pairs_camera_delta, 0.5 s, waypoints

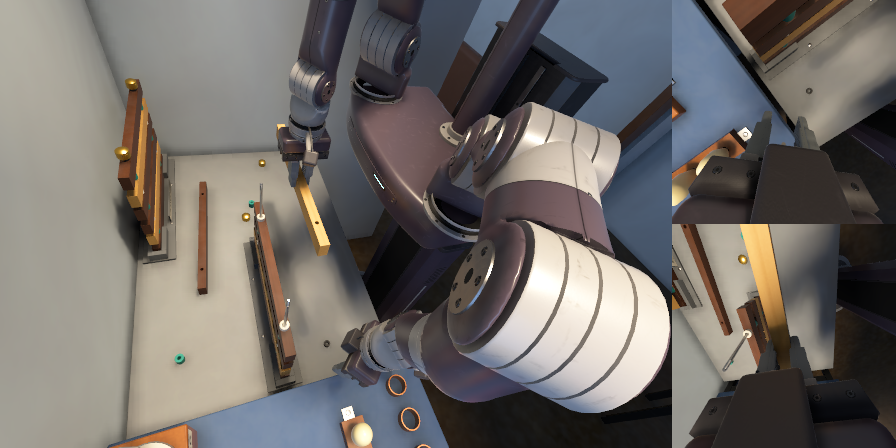R -83 -101 693, -20 62 76, 93 -13 35, 20. L 20 270 614, -39 48 78, 46 -64 62, 35. Base. Camera 1522, 19 -62 -76

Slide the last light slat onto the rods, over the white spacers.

R: position x=-29 y=+91 z=-152 rotation rx=-0.3 ry=+0.4 rz=+0.4 grip=-19 | L: position x=+0 y=+0 z=+0 | base forward=+0 left=+0 turn_left=+0.0
